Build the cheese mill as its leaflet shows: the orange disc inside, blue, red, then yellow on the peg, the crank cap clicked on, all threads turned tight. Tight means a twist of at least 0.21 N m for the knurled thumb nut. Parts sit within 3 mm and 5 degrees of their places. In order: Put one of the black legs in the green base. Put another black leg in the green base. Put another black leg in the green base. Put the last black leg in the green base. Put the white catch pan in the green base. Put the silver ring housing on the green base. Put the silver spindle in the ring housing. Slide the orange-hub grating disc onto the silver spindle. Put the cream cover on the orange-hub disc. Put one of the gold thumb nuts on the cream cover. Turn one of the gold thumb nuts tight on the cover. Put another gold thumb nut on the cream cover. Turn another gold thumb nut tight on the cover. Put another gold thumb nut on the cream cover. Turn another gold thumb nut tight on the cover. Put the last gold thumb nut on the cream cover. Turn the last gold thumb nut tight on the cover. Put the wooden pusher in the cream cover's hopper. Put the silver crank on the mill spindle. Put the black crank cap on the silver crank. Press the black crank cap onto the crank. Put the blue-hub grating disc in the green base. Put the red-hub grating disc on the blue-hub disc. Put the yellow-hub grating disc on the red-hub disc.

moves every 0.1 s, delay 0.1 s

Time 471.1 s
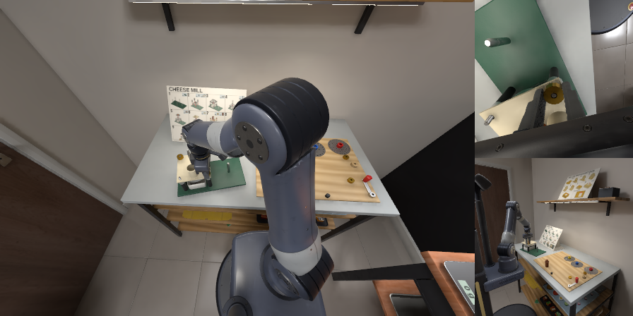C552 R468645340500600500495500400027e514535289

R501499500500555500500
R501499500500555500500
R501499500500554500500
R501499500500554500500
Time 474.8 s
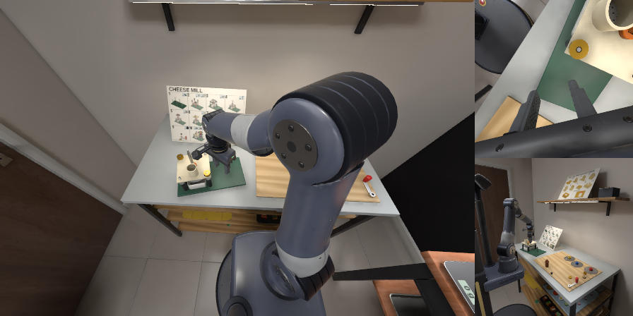C552 R490637341500600499416500554044e527530282

R562506502500475499500
R560506502501474499505
R557505502501474499500
R555505502500474499507
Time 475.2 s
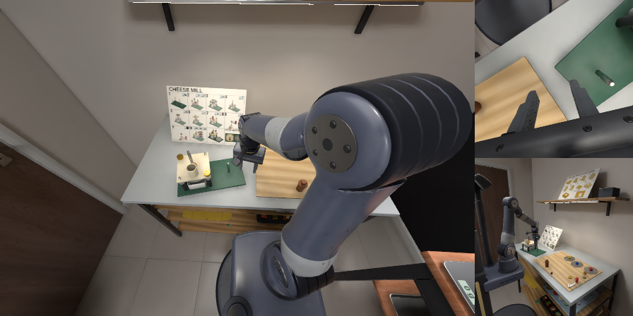C552 R513639342500600500403500522049e533528279

R554506502500473499500
R554505502500473499505
R552504502500474499500
R551505502500474499504
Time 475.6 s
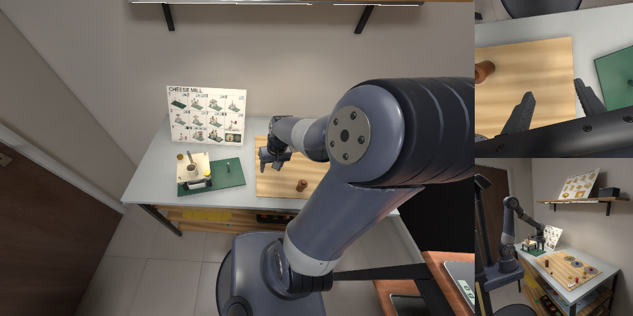C552 R537641343500600500402500482059e539528278

R551506502500473500500
R552506502500473500500
R552505503501473499500
R553505503501472499500
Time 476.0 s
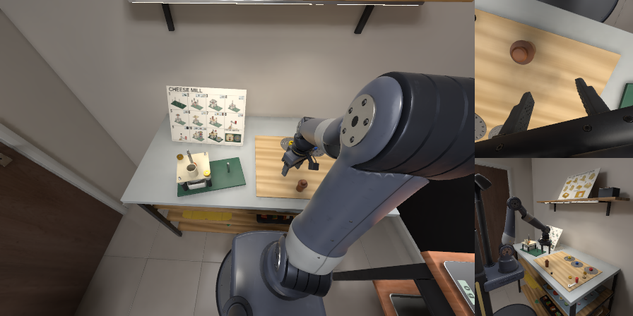C552 R562644344499600500420500440063e546529283

R554505502500472499500
R557506503500471499500
R558506503500472499500
R560506503500472499500
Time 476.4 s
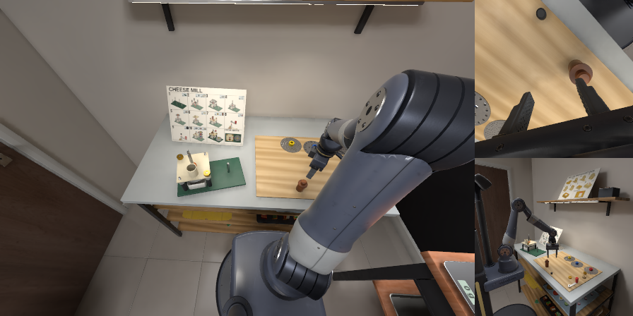C552 R583646345499600500447500415063e553531287

R562506503500472499500
R561506502500473499500
R562506502500474499500
R561507503500477499500
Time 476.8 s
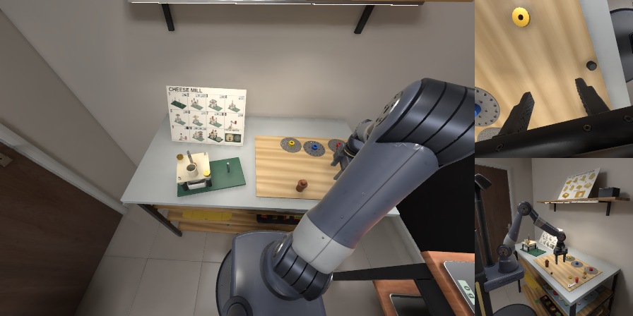C552 R610649347499600500486500401063e567537294

R557511503500480499500
R549516502500483499500
R535518501501489499500
R518518501501495499500
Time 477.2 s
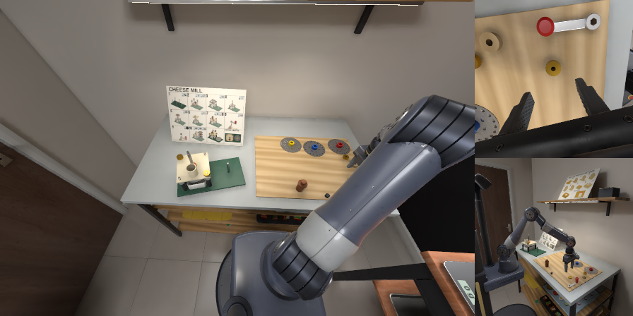C552 R633654348500600500515500401063e581546299

R506513501
hold
hold
hold
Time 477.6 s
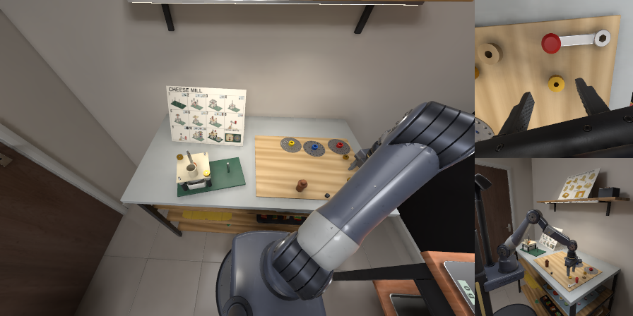C552 R636659348500600501517501401063e586550301

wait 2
R498500500
hold
R498499499
R499499499
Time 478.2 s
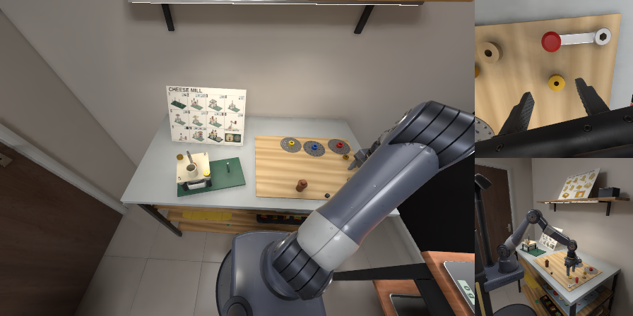C552 R635659348500600501517501401063e585550301

hold
R500501499500500500480
R499507498499500500500
R499514496
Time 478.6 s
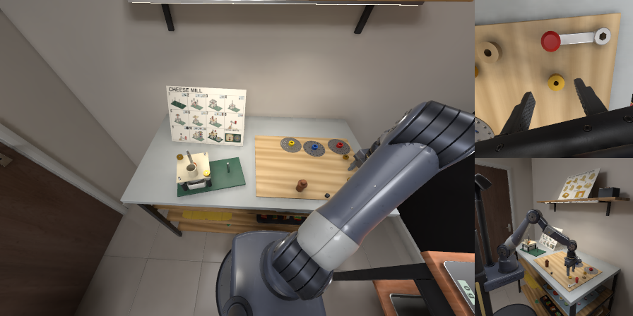C552 R635660348500600500517500401056e585550301

R499518497
R500517498
R500514500
R499509500
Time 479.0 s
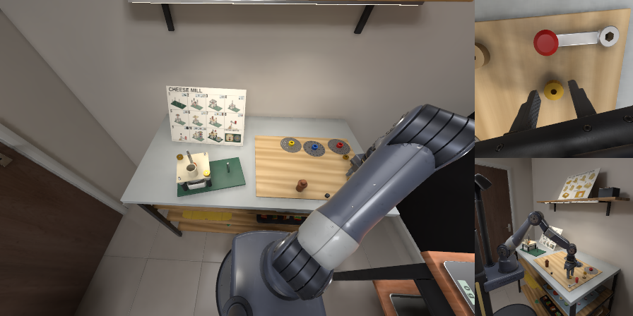C552 R635667347500600500517500401043e588553303

R499503500500500500500
hold
hold
R500500499500500500460
R500500499500500500460
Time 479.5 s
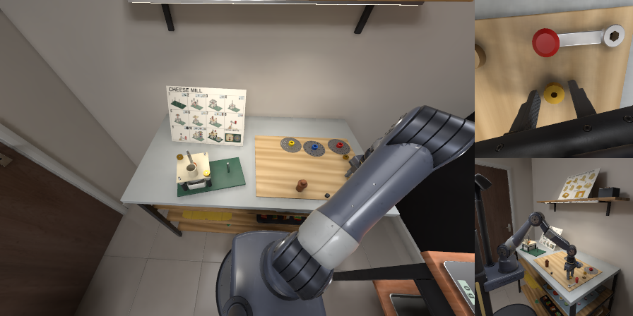C552 R635669347500600500517500401043e588554304

R500499499500500500461
hold
hold
R499496500
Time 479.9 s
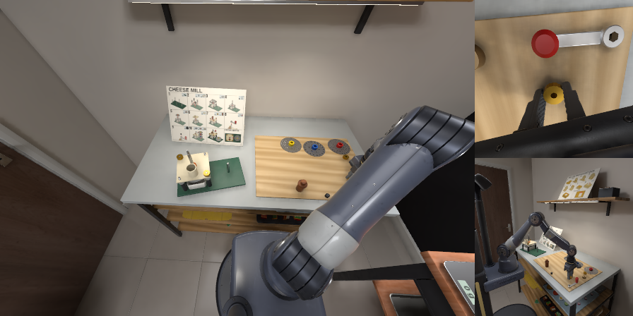C552 R635669347500600499517499401027e588554304

R499492500
R500487499
R500483499
R499482499
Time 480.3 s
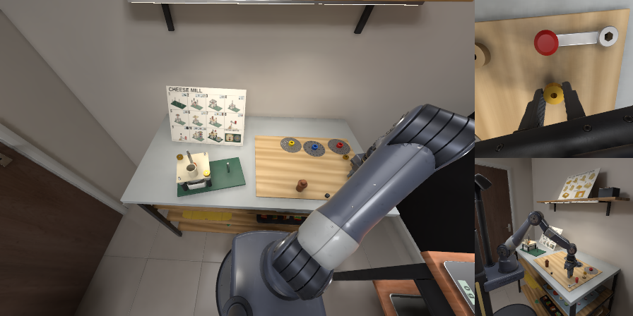C552 R635665347500600499517499401027e587553303

R499486500
R500492500
R500497499
R499499499
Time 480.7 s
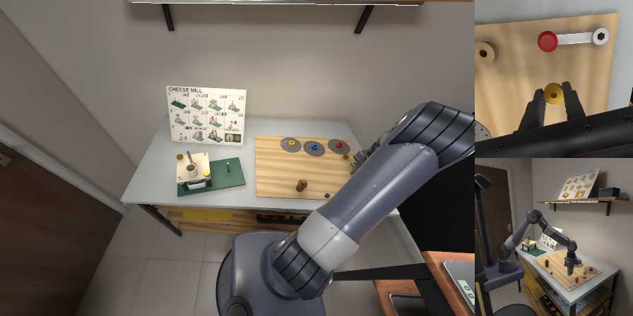C552 R635660347500600499517499401027e586551301

hold
hold
R494499500
R484497501500498500500
R471494504500495500500
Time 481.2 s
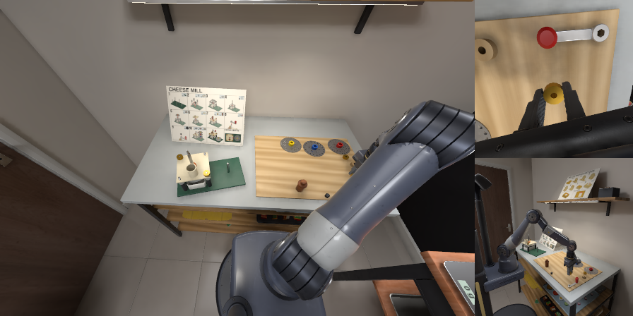C552 R633660347500600499517499402027e585550301

R458493506500493500500
R448492506500491500500
R443491506501489500500
R441490507500488501500
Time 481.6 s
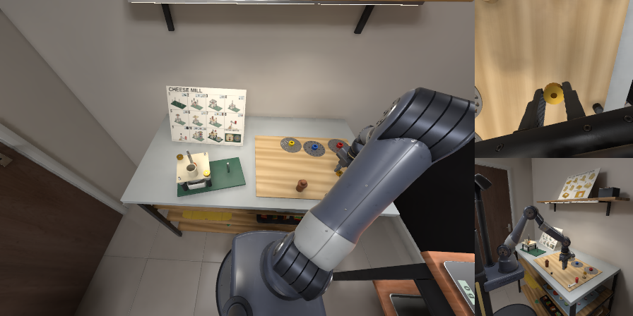C552 R614657350501600499529499404027e575544300

R441490507500487501500
R440491507500486500500
R441491507500485500500
R441490508500485501500
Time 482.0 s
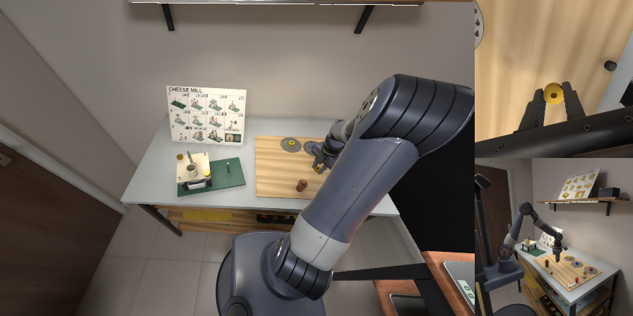C552 R588653353501600500548499412027e561537298

R440490508500484501500
R441491507500484501500
R441491507500484501500
R441490508500484501500
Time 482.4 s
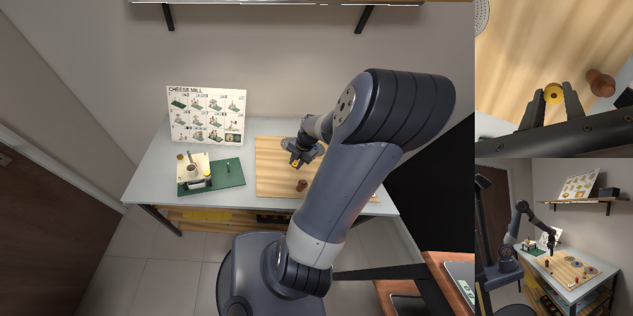C552 R558648356501600500570499429027e547533294

R442491508500484501500
R441491508500483501500
R441490508500483501500
R440490508500484501500
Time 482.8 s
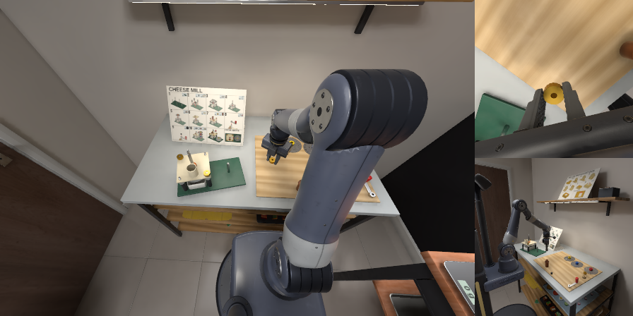C552 R532645359501600500586499449027e537533294

R442491508500485501500
R441491508500485500500
R440490508500485500500
R441490508500485501500
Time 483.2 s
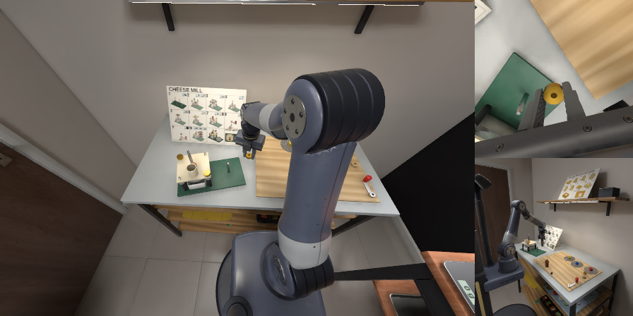C552 R509641362501600500594499467027e531534295

R442491508500486501500
R443491507500488501500
R442491507500488501500
R444492507500489501500
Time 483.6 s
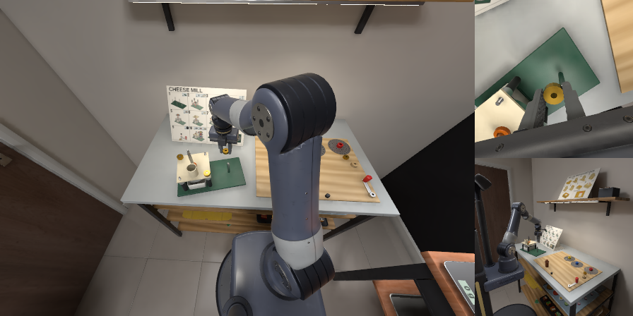C552 R483637365501600500599499487027e520538299

R450494506500491501500
R463499504500494501500
R478506502
R490507501
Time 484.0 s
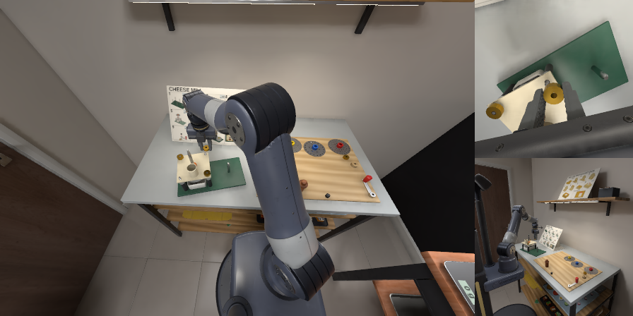C552 R463637367500600499600500499027e509545304

R497503500501500500500
hold
hold
hold
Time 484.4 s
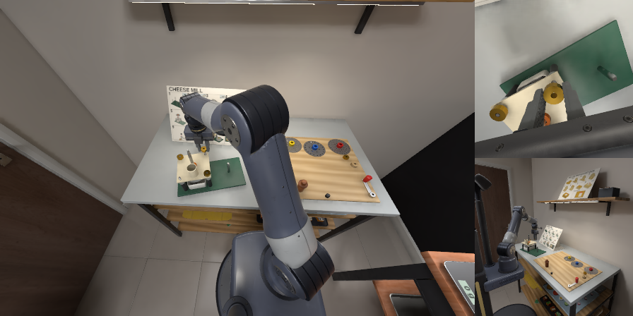C552 R462638367500600500600500499027e508545305

hold
R502499500
R503499499
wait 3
R500504500500499500500
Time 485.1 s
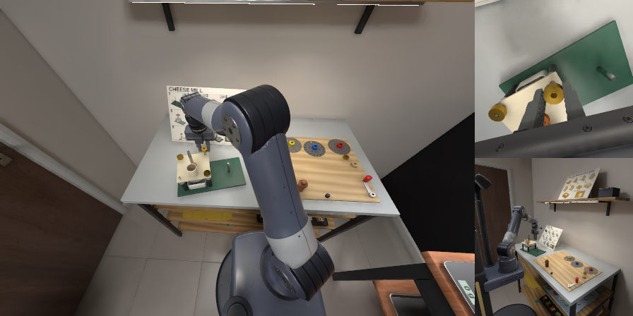C552 R462638367501600500600500499027e508545305

R500508500500499501500
R500508499
R501507499
R501507499
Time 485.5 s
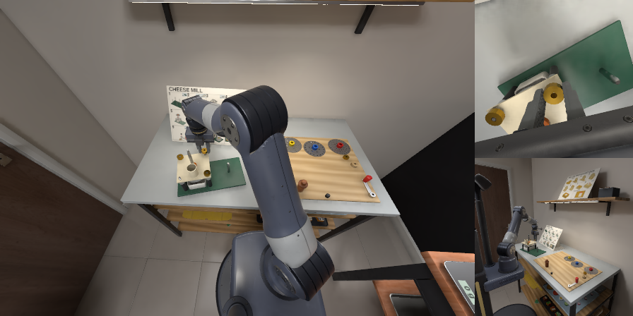C552 R462642367500600500600500500027e507546306

R501507499
R501504499500500500500
hold
hold
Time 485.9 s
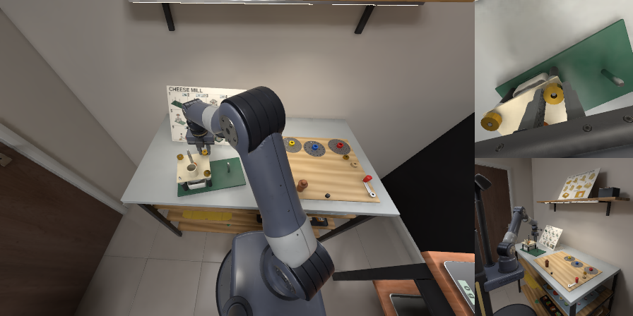C552 R462644367500600500600500500027e507546306

R501500500500523500500
R501500500500546500500
R501500500500554500500
R501500500500555500500
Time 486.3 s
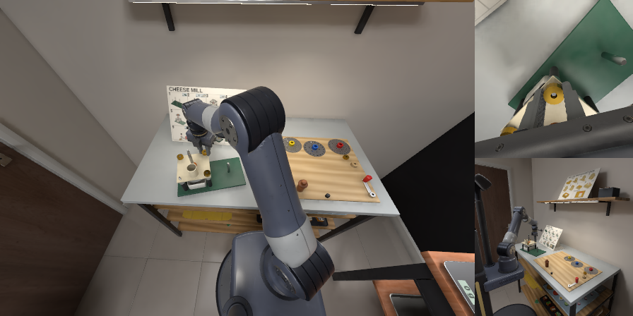C552 R462644367500600500590500457027e507546306

R501500500500555500500
R501500500500554500500
R501500500500554501500
R501500500500554501500
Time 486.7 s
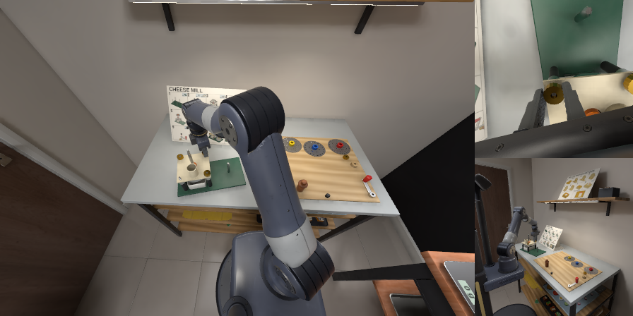C552 R462644367500600500529500404027e507547306

R501500500500555500500
R501500500500554500500
R501500500500555500500
R501500500500555500500
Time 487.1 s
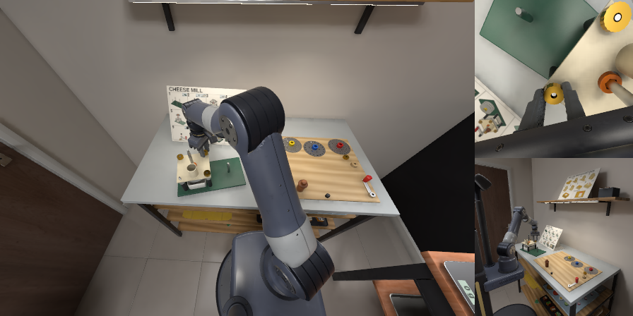C552 R462644367500600500449500414027e507547306

R501500500500556501500
R501499500500555501500
R501499500500554500500
R501499500500555500500
